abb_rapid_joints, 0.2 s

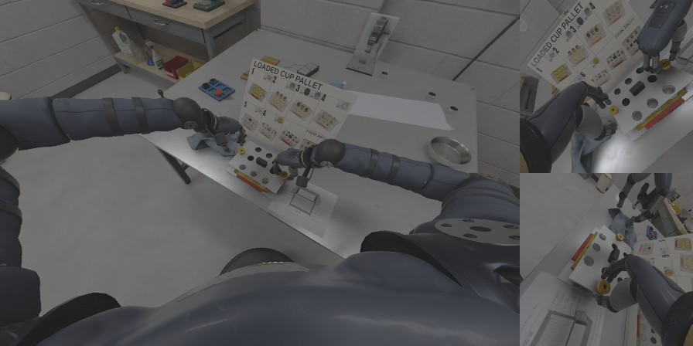R joints 32 59 -57 126 45 -55 20, 419 -163 803, 0 -1 -100, 74 68 0, 31, tips 16 24 124, 23 69 125, 6 70 125, -10 43 56, -22 42 51. L joints 94 29 -110 101 74 -36 26, 525 -1 879, 0 0 -100, -56 83 0, 37, tips 15 -21 124, 24 -73 126, 6 -73 125, -10 -40 66, -21 -39 60. Torso joints 660. Base. Camera 116 -13 1356, 51 -10 -86, -19 -98 0
T_ROB_R: MoveAbsJ [32.1,59.1,-57.2,126.3,44.7,-55.0,20.1], vmax, fine, tool0;
T_ROB_R: g_MoveTo 31.1;
T_ROB_R: Set_thumb [15.6,23.6,124.4];
T_ROB_R: Set_index [23.4,69.5,125.2];
T_ROB_R: Set_middle [6.3,69.9,125.1];
T_ROB_R: Set_ring [-10.0,42.7,56.0];
T_ROB_R: Set_little [-21.9,41.6,51.3];
T_ROB_L: MoveAbsJ [93.9,28.8,-110.4,101.1,73.7,-36.0,25.6], vmax, fine, tool0;
T_ROB_L: g_MoveTo 37.0;
T_ROB_L: Set_thumb [15.4,-21.1,124.1];
T_ROB_L: Set_index [23.7,-73.0,125.5];
T_ROB_L: Set_middle [6.3,-73.1,124.9];
T_ROB_L: Set_ring [-10.0,-39.8,65.9];
T_ROB_L: Set_little [-21.5,-38.8,60.0];
Set_torso [660.2];
Set_base [0.0,0.0,0.0];

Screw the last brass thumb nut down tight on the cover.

T_ROB_R: MoveAbsJ [39.2,60.4,-61.7,119.6,68.5,-49.5,-12.5], vmax, fine, tool0;
T_ROB_R: g_MoveTo 32.2;
T_ROB_R: Set_thumb [15.4,23.2,124.4];
T_ROB_R: Set_index [23.4,70.5,125.2];
T_ROB_R: Set_middle [6.3,70.4,125.2];
T_ROB_R: Set_ring [-10.0,40.9,59.8];
T_ROB_R: Set_little [-20.9,39.7,56.2];
T_ROB_L: g_MoveTo 36.8;
T_ROB_L: Set_thumb [15.2,-21.2,124.2];
T_ROB_L: Set_index [23.7,-73.4,125.5];
T_ROB_L: Set_middle [5.6,-73.2,124.8];
T_ROB_L: Set_ring [-10.0,-39.5,65.4];
T_ROB_L: Set_little [-21.3,-38.7,60.0];
Set_base [0.2,0.0,0.0];
